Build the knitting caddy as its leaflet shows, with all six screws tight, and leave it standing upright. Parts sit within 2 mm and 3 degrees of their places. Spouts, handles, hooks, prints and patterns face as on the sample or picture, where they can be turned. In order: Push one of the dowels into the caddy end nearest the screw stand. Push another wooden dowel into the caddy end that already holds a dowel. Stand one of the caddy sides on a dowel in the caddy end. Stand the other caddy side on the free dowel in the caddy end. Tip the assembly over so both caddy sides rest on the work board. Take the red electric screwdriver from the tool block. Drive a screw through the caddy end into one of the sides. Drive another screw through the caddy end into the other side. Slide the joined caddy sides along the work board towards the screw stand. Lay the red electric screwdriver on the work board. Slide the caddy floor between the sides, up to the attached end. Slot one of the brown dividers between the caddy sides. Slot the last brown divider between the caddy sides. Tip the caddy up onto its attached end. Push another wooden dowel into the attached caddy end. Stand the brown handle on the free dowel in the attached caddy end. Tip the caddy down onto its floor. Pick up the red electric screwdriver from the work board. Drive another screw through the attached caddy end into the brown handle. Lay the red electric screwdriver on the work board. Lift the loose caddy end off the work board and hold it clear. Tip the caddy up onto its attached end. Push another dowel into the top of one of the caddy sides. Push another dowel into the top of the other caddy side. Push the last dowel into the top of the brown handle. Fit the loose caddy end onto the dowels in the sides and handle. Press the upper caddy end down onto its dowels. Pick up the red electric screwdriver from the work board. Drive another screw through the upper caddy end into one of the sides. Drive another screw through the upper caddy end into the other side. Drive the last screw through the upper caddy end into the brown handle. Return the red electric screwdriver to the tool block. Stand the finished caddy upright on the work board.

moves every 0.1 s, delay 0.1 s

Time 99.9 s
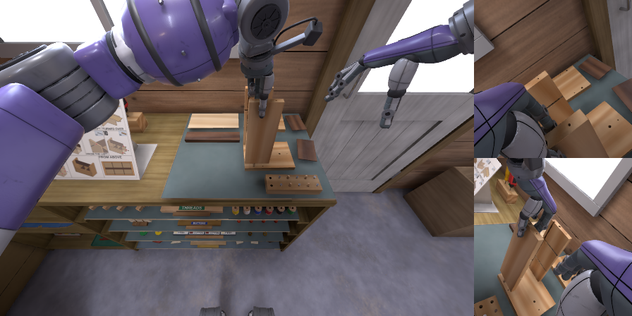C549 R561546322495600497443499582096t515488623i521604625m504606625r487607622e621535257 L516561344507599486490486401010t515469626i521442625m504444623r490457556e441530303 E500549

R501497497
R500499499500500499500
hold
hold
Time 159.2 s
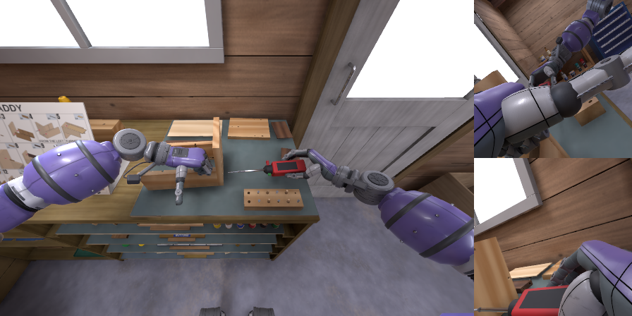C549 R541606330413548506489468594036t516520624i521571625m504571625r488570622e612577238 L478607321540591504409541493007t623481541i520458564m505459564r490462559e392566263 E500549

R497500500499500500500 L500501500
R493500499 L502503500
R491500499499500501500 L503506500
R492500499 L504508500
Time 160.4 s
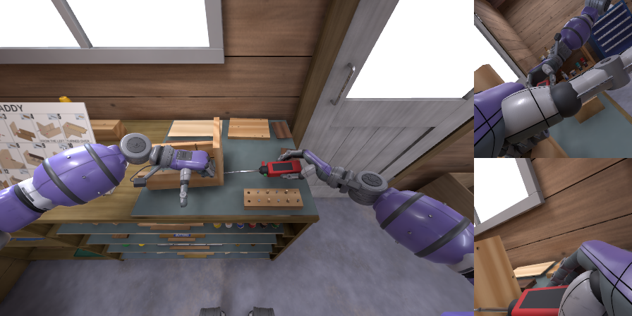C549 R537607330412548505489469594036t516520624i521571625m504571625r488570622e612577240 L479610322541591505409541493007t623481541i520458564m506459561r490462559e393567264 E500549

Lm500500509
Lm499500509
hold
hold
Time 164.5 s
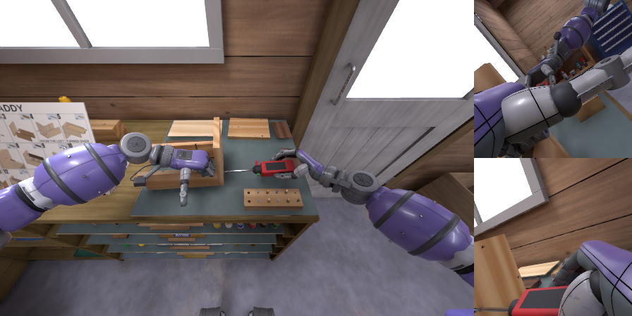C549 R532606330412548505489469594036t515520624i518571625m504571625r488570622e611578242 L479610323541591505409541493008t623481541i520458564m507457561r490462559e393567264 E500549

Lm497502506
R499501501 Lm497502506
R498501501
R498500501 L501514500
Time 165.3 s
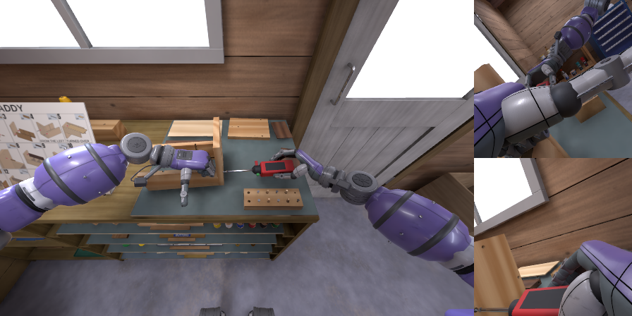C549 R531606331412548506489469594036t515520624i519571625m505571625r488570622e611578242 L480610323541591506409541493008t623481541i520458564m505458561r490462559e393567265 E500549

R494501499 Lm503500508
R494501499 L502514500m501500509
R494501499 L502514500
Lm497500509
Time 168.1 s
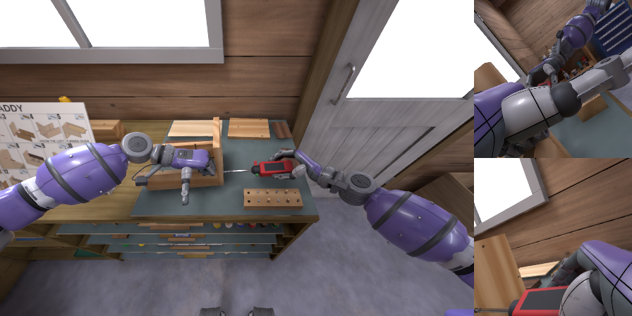C549 R531606330412548506490469594036t514520624i520570625m504571625r488571622e611578242 L480610323541591506409541493008t623481541i520458564m505458561r490462559e394567265 E500549

Lm503500508
hold
Lm501500508
Lm499500508
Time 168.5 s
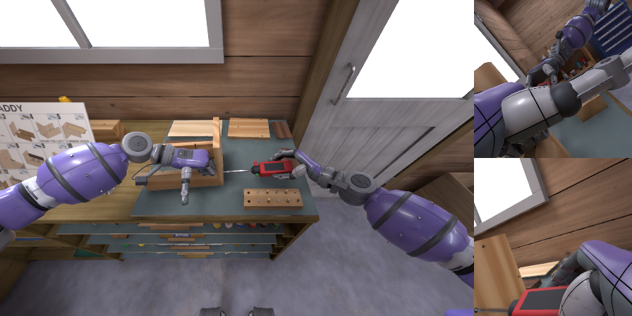C549 R531606330412548506490469594036t515520624i520570625m504571625r488571622e611578242 L480610323541591505409541493008t623481541i520458564m507458561r490462559e394568265 E500549

Lm497500508
hold
Lm497500508
Lm497500508
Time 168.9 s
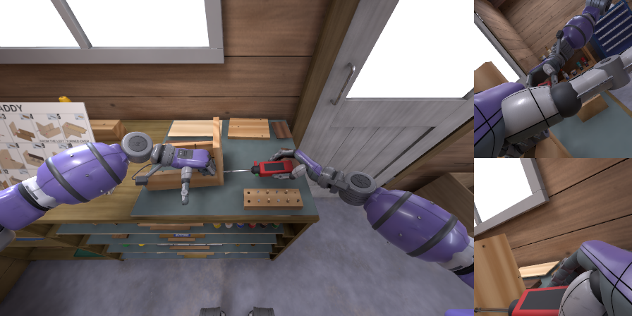C549 R530606330412548506490469594036t515520624i520570625m504571625r488570622e611578242 L480610324541591505409541493008t623481541i520458564m505458561r490462559e394567265 E500549

Rt508539486r500494498
Lm499500508
Lm501500508
Lm503500508
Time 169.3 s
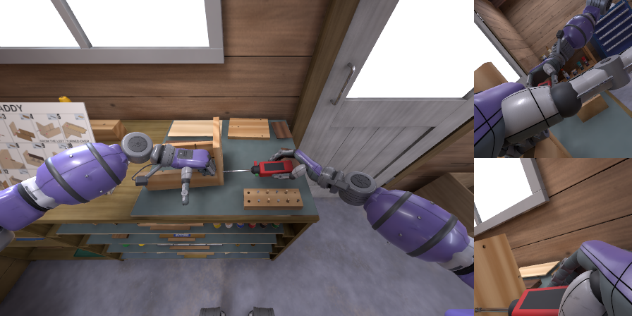C549 R530606330412548506489469594036t516520624i520570625m504570625r488570621e611578242 L480610324541591506409541492008t623481541i520458564m503458561r490462559e394567265 E500549

hold
hold
Lm503500508
hold
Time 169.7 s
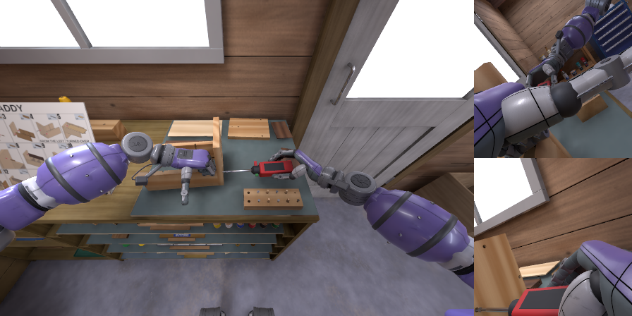C549 R530606330412548506489469594036t516520624i520570625m504570625r488570621e611578242 L480610323541591505409541493008t623481541i520458564m506458561r490462559e394568265 E500549

hold
Lm500500508
Lm498500508
Lm497500508
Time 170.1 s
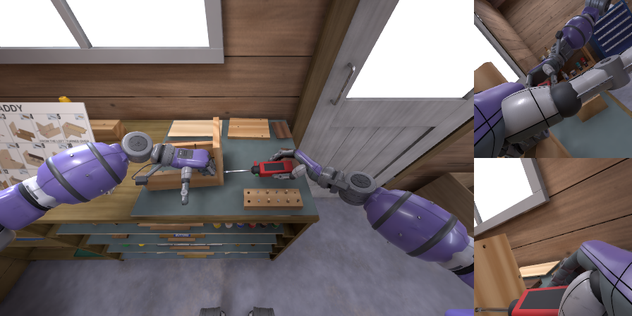C549 R530606330412548506489469594036t516520624i520570625m504570625r488570621e611578242 L480610324541591505409541493008t623481541i520458564m507458561r490462559e394568265 E500549

hold
Lm497500508
Rt506539486m500490497r500496499
hold
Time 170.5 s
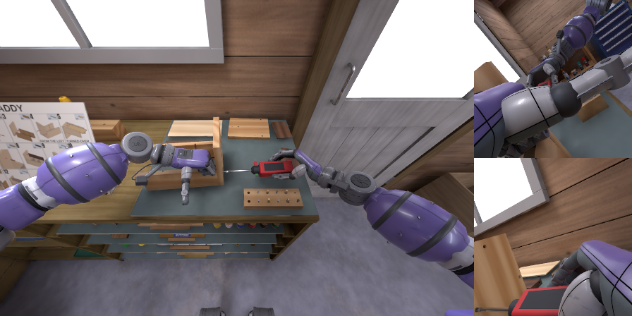C549 R530606330412548506489469594036t516520624i520570625m504570625r488570621e611578242 L480610324541591506409541492008t623481541i520458564m505458561r490462559e394567265 E500549

hold
Lm500500508
Lm501500508
Lm502500508
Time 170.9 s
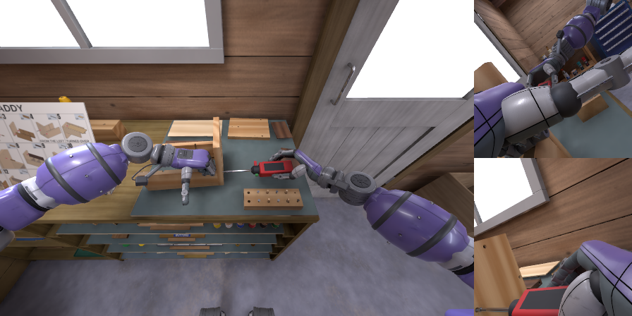C549 R530606330412548506489469594036t515520624i520570625m504571625r488570621e611578242 L480610324541591506409541492008t623481541i520458564m504458561r490462559e394567265 E500549

Lm503500508
hold
hold
hold
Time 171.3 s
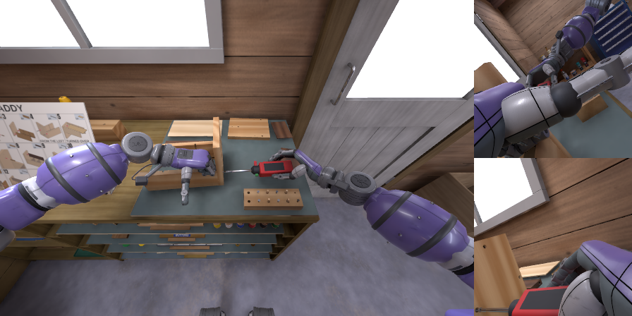C549 R530606330412548506489469594036t515520624i520570625m504571625r488570621e611578242 L480610323541591505409541493008t623481541i520458564m507458561r490462559e394568265 E500549

Lm500500508
R494501500 L503514498m499500508
L504514498m497500508
R493501499
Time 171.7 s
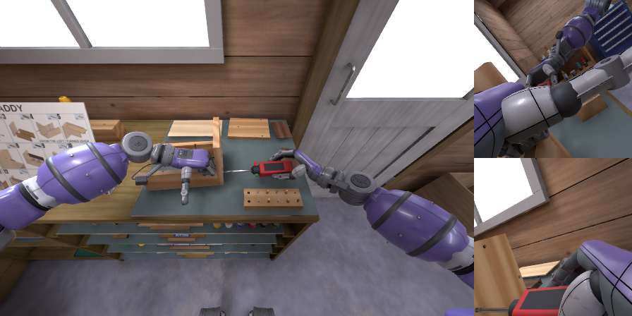C549 R530606330412548506489469594036t515520624i520570625m504571625r488571622e611578242 L480610324541591505409541493008t623481541i520458564m506458561r490462559e394568265 E500549

hold
R493502498 Lm498500509
hold
R493501499 Lm499500509
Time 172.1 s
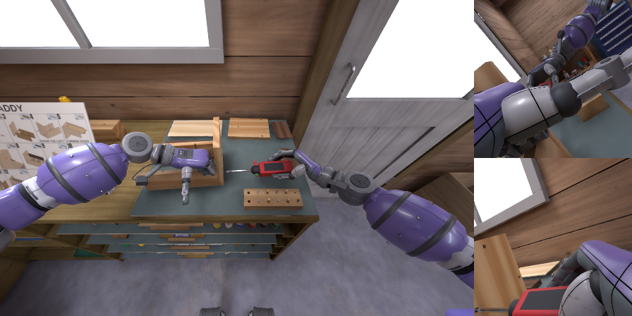C549 R530607330412548506490469594036t514520624i520570625m504571625r488571622e610578242 L480610324541591506409541492008t623481541i520458564m504458561r490462559e394568265 E500549

Lm501500509
R492501499 Lm502500509
Lm503500509
L504514497
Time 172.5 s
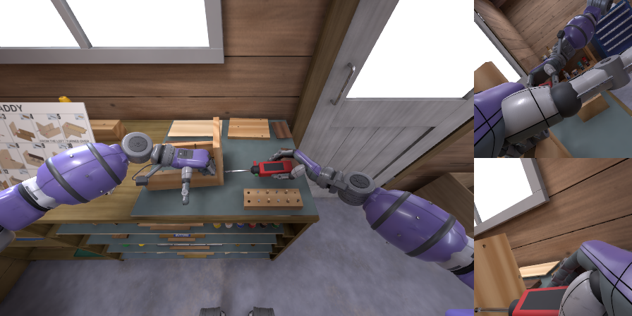C549 R530607330412548506490469594036t514520624i520570625m504571625r487571622e610578242 L480610324541591506409541493008t623481541i520458564m505458561r490462559e394568265 E500549

hold
hold
hold
R492501498 Lm500500509
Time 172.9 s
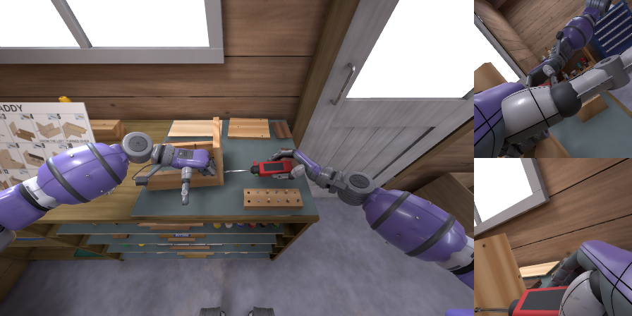C549 R530607330412548506490469594036t514520624i520570625m504571625r487571622e610578242 L480610323541591505409541493008t623481541i520458564m506458561r490462559e394568265 E500549

Rt509539486 Lm499500509
Lm498500509
hold
Lm498500509
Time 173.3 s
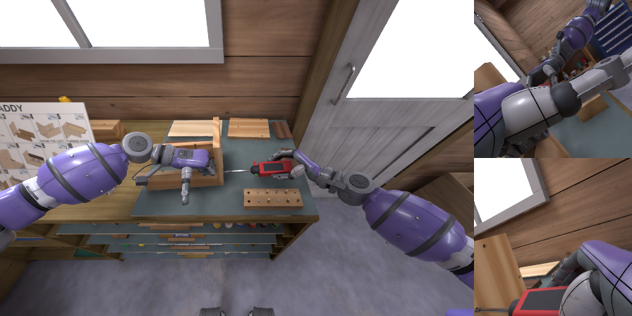C549 R530606330412548506490468594036t514520624i520570625m504571625r487571622e610578242 L480610324541591506409542493008t623481541i520458564m505458561r490462559e394568265 E500549

R492501499
hold
Lm500500509
R492501498
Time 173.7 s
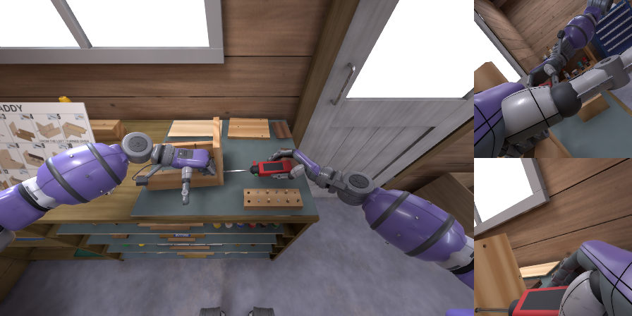C549 R529606330412548506490468594036t514520624i520570625m504571625r487571622e610578242 L480610324541591506409542492008t623481541i520458564m505458561r490462559e394568265 E500549

Lm501500509
Lm501500509
R492502498 Lm502500509
Rt510539485
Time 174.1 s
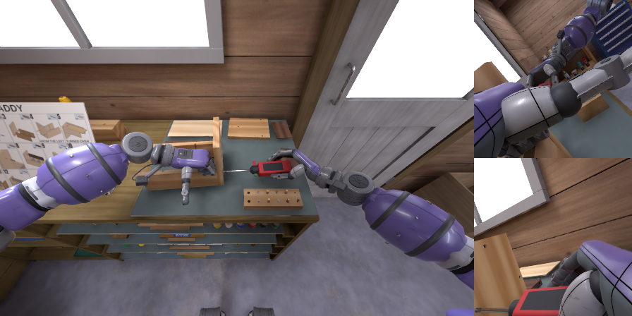C549 R529606330412548506490468594036t514520624i520570625m504571625r487571622e610578242 L480610324541591506409541493008t623481541i520458564m505458561r490462559e394568265 E500549

hold
R492501498
Lm500500509
Lm499500509
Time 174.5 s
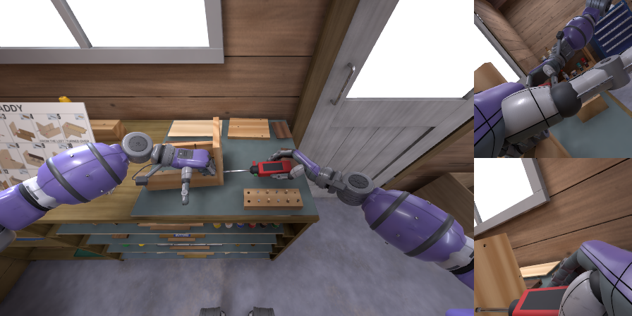C549 R529606330412548506490468594036t514520624i520570625m504571625r487571621e610578242 L480610324541591505409541493007t623481541i520458564m506458561r490462559e394568265 E500549

hold
Lm498500509
R492501499
hold
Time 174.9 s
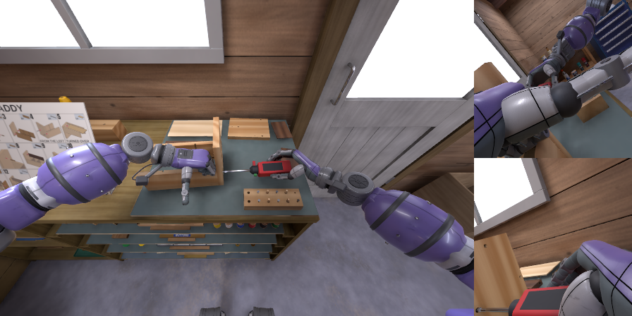C549 R529606330412548506490468594036t515520624i520570625m504571625r488571621e610578242 L480610324541591506409542493007t623481541i520458564m505459561r490462559e394568265 E500549

R492502498
Lm500500509
hold
Lm501500509
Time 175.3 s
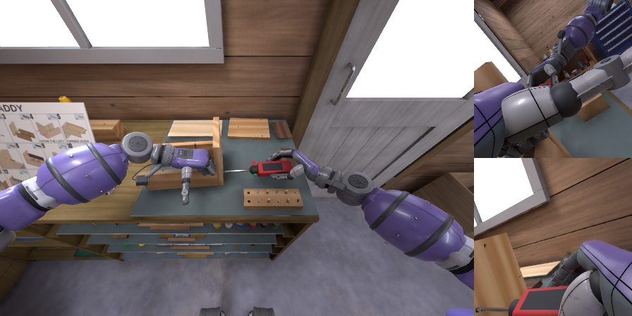C549 R529606330412548506490468594036t515520624i520570625m504571625r488571621e610579242 L480610324541591506409542492007t623481541i520458564m505459561r490462559e394568265 E500549

Lm501500509
Lm502500509
hold
hold
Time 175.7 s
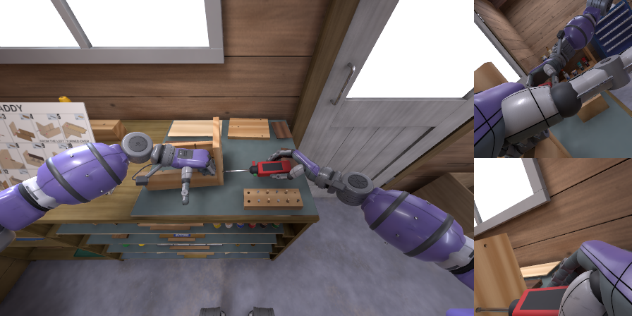C549 R529606330412548506490468594036t515520624i520570625m504571625r488571621e610579242 L480610324541591506409541493007t623481541i520458564m506459561r490462559e394568265 E500549

Lm500500509
hold
Lm499500509
hold
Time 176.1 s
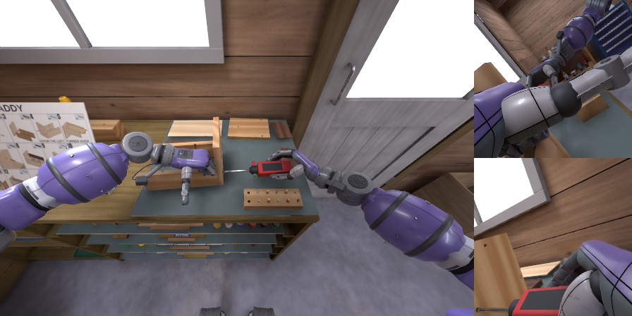C549 R529606330412548506490468594036t515520624i520570625m504571625r488571621e610579242 L480610324541591505409542493007t623481541i520458564m506459561r490462559e394568265 E500549

Lm499500509
Lm499500509
hold
Lm499500509
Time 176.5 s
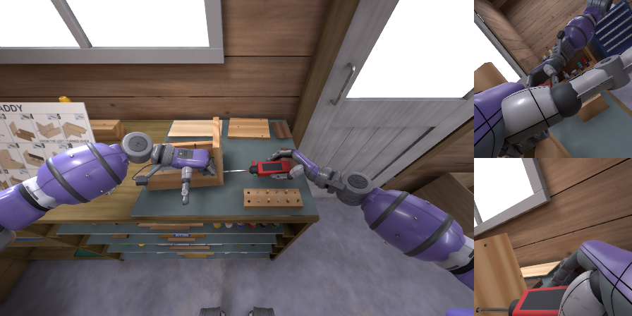C549 R529606330412548506490468594036t515520624i520570625m504571625r488571621e610579242 L480610324541591506409542492007t623481541i520458564m505459561r490462559e394568265 E500549

hold
hold
hold
hold
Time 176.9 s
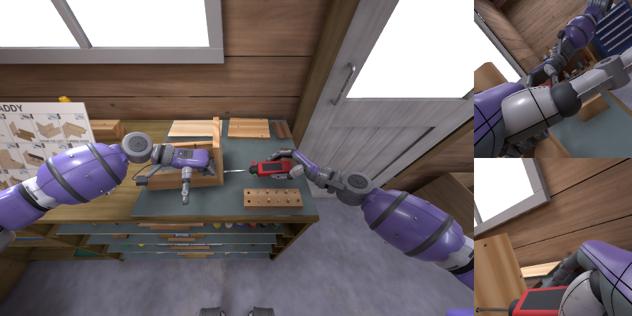C549 R529606330412548506490468594036t515520624i520570625m504571625r488571621e610579242 L480610324541591506409542492007t623481541i520458564m505459561r490462559e394568265 E500549

Lm500500509
hold
hold
Rt511539485r500496500 Lm500500509
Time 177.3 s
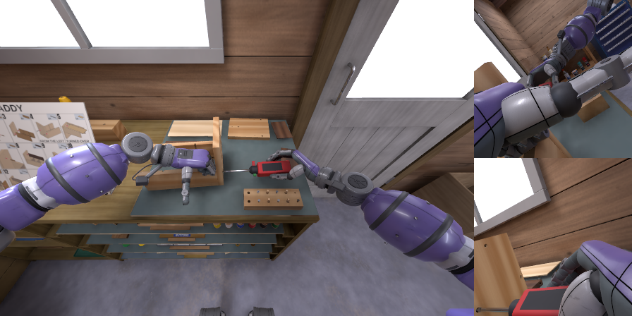C549 R529606330412548506490468594036t515520624i520570625m504571625r488571621e610579242 L480610324541591506409541492007t623481541i520458564m505459561r490462559e394568265 E500549

hold
hold
Lm501500509
Rr500495499
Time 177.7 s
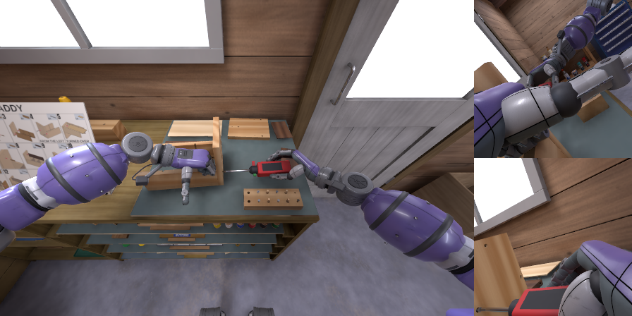C549 R529606330412548506490468594036t516520624i520570625m504571625r487571622e610579242 L480610324541591506409541492007t623481541i520458564m505459561r490462559e394568265 E500549

hold
Lm500500509
R493501499
Lm499500509
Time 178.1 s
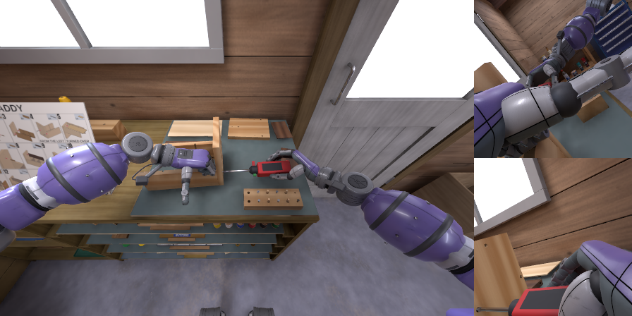C549 R529606330412548506489468594036t516520624i520570625m504571625r487570622e610579242 L480610324541591506409541493007t623481541i520458564m506459561r490462559e394568265 E500549

hold
hold
hold
hold
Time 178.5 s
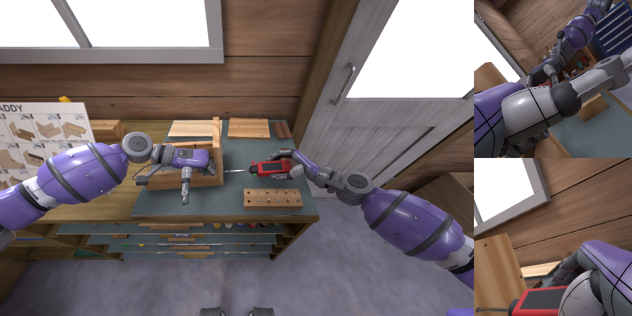C549 R529606330412548506489468594036t516520624i520570625m504571625r487570622e610579243 L480610324541591506409542493007t623481541i520458564m505459561r490462559e394568265 E500549

hold
hold
hold
Lm500500509
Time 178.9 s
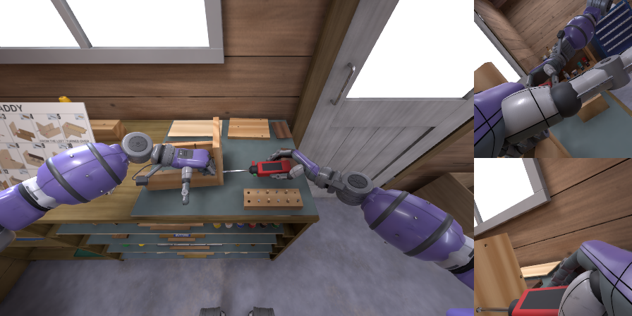C549 R529606330412548506489468594036t516520624i520570625m504571625r487570622e610579243 L480610324541591506409542492007t623481541i520458564m505459561r490462559e394568265 E500549

hold
Rt509539485
hold
hold
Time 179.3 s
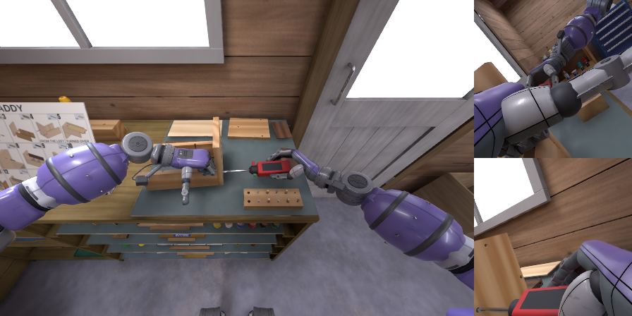C549 R529606330412548506489468594036t516520624i520570625m504571625r487570622e610579243 L480610324541591506409541492007t623481541i520458564m505459561r490462559e394568265 E500549

hold
hold
hold
L504514498
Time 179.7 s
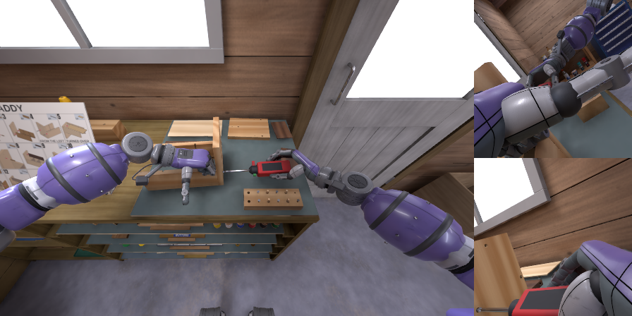C549 R529606330412548506489468594036t515520624i520570625m504571625r487570622e610579243 L480610324541591506409541493007t623481541i520458564m505459561r490462559e394568265 E500549

hold
R493502499 L504514499
R493503499 Lm501500509
hold
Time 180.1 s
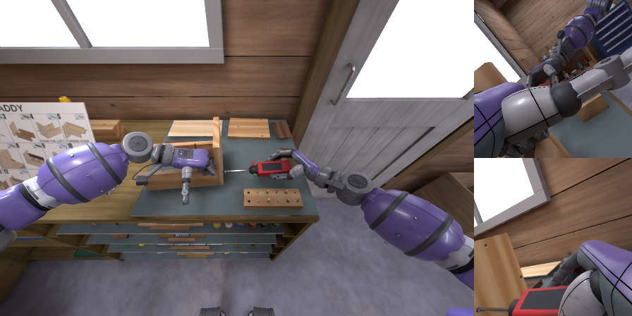C549 R529606330412548506489468594036t515520624i520570625m504571625r487570622e610579243 L480610324541591506409542493007t623481541i520458564m505459561r490462559e394568265 E500549

L504514499
Lm500500509
hold
R492502498
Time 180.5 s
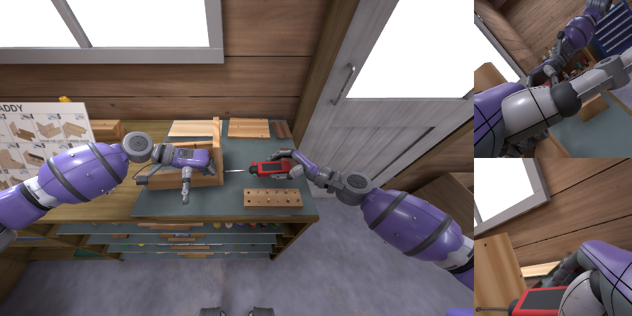C549 R529607330412548506490468594036t515520624i520570625m504571625r487570622e610579243 L480610324541591506409542493007t623481541i520458564m506459560r490462559e394568265 E500549

hold
Lm499500509
R492501499
hold
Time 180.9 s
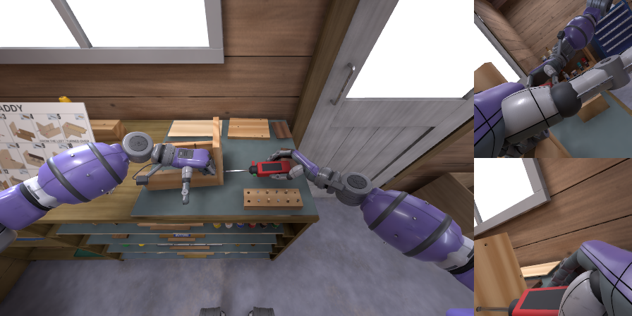C549 R529607330412548506490468594036t515520624i520570625m504571625r487570622e610579243 L480610324541591506409542493007t623481541i520458564m505459560r490462559e394568265 E500549

Lm500500509
R492502498 L504514498
Lm501500509
hold
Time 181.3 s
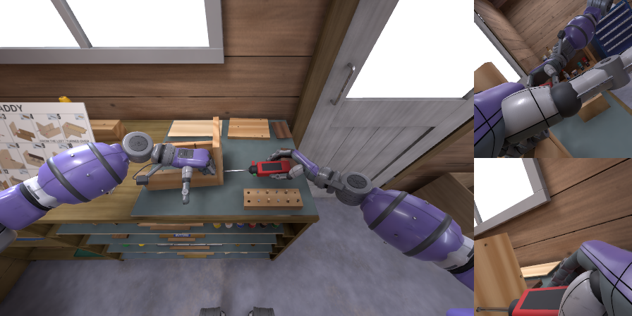C549 R528607330412548507490468594036t515520624i520570625m504571625r487570622e610579243 L480610324541591506409542493007t623481541i520458564m505460560r490462559e394568265 E500549

R491502498 Lm501500509
hold
Rt504538487r501494498 Lm501500509
hold
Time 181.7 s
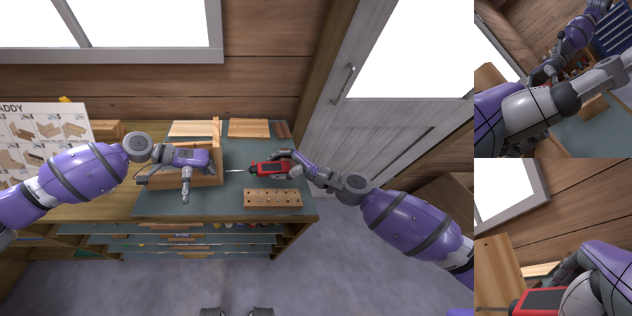C549 R528607330412548507490468594036t515520624i520570625m504571625r487570622e610579243 L480610324541591506409542493007t623481541i520458564m506460560r490462559e394568265 E500549

hold
Rr500495499
R492502498t509539486i500482495
Lm500500509
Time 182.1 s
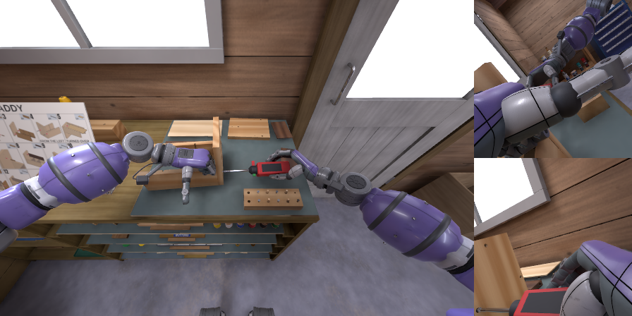C549 R528607330412548507490468594036t511519624i520569624m504570624r487571621e610579243 L480610324541591506409541493007t623481541i520458564m506460560r490462559e394568265 E500549

hold
Rt511540486
R492502498
Lm500500509
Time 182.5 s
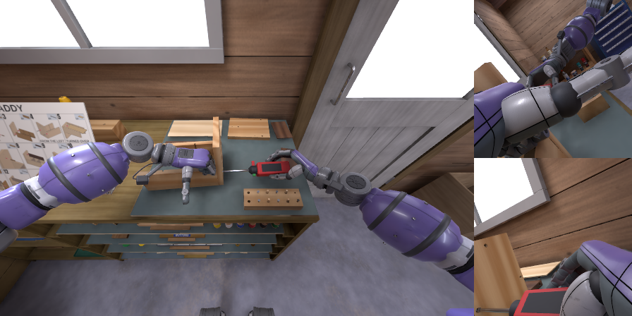C549 R528607331412548507490468594036t511519624i520569624m504570624r487571621e610579243 L480610324541591506409542493007t623481541i520458564m506460560r490462559e394568265 E500549

hold
hold
Rt512540486 Lm499500509
hold
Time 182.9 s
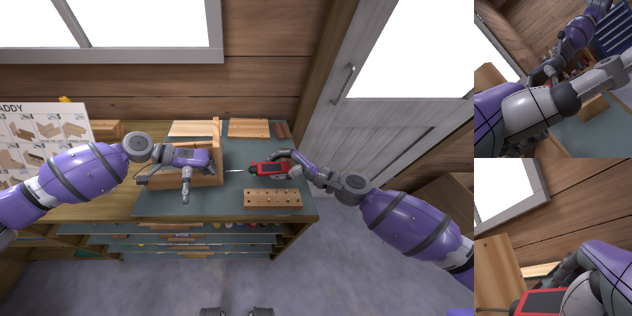C549 R528607331412548507490468594036t511519624i520569624m504570624r487571621e610579243 L480610324541591506409542493006t623481541i520458564m505460560r490462559e394568265 E500549

hold
Lm500500509
hold
Rt513540485
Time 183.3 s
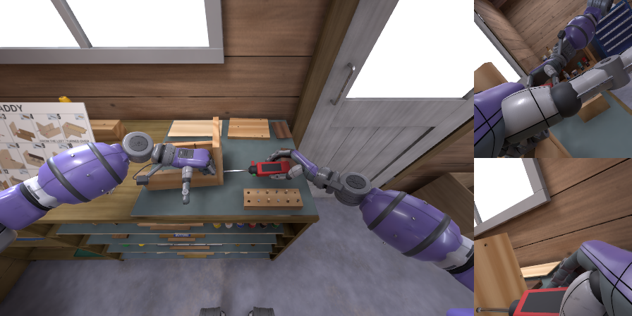C549 R528607331412548507490468594036t512519624i520569624m504570624r487571621e610579243 L480610324541591506409541493006t623481541i520458564m505461560r490462559e394568265 E500549

hold
hold
Lm501500509
hold
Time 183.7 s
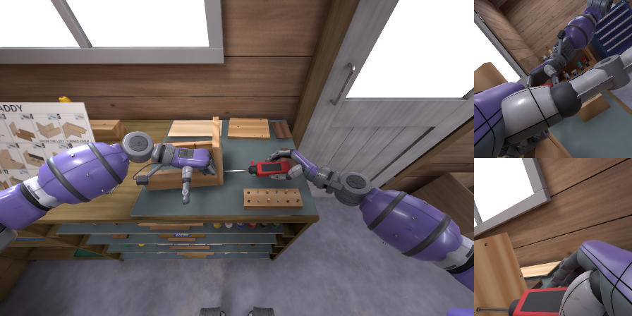C549 R528607330412548507490468594036t513519624i520569624m504570624r487571621e610579243 L480610324541591506409541493006t623481541i520458564m505461560r490462559e394568265 E500549

hold
Lm500500509
hold
hold
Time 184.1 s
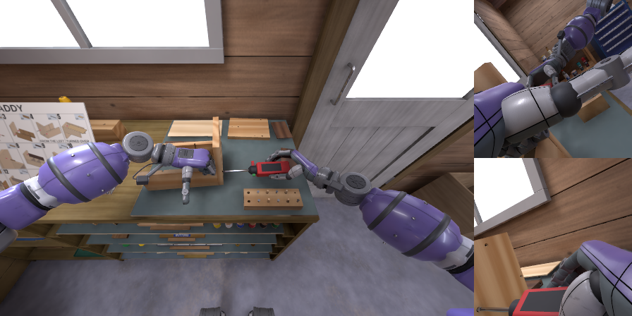C549 R528607330412548507490468594036t514519624i520569624m504570624r487571621e610579243 L480610324541591506409541493006t623481541i520458564m506461560r490462559e394568265 E500549

Lm499500509
Rt513540485
hold
hold
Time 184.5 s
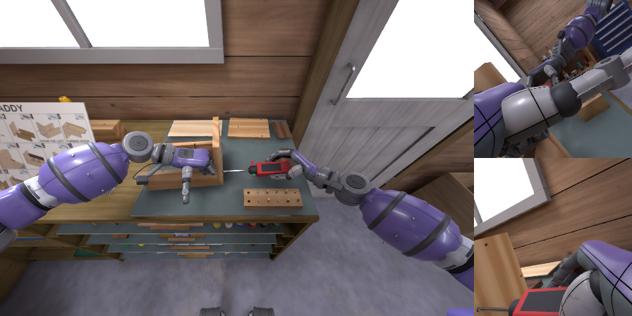C549 R528607330412548507490468594036t514519624i520569624m504570624r487571621e610579243 L480610324541591506409541493006t623481541i520458564m505461560r490462559e394568265 E500549

hold
hold
hold
Lm500500509
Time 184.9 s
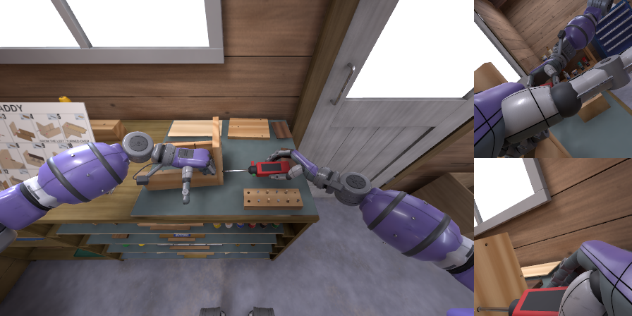C549 R528607330412548506490468594036t515519624i521569625m504570624r487571621e610579243 L480610324541591506409541492006t623481541i520458564m505461560r490462559e394568265 E500549

hold
hold
R492502498
R491502498 L505514499
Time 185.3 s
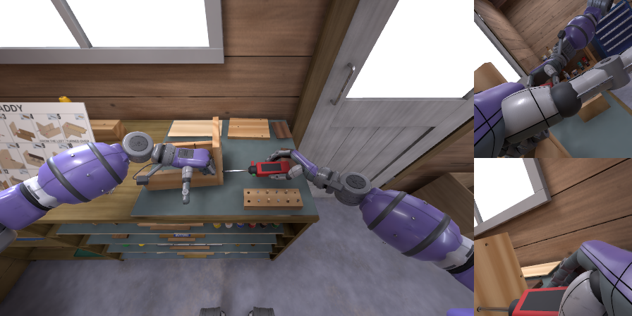C549 R528607330412548506490468594036t515519624i521570625m504570624r487570621e610579243 L480610324541591506409541493006t623481541i520458564m506461560r490462559e394568265 E500549

hold
R490501498t504539486i500481494r501495499 L506515499
hold
R489502498 L505515500m500500509
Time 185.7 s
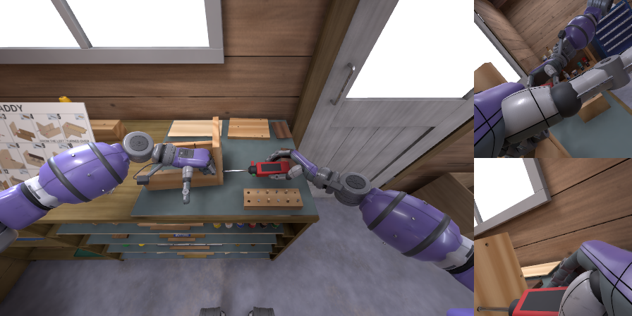C549 R528607330412548507490468594036t512519624i521569624m504570624r487571621e610579243 L481610324541591506409542493006t623481541i520458564m505462560r490462559e394568266 E500549

hold
Lm500499508
Rr500495499
Lm500498507
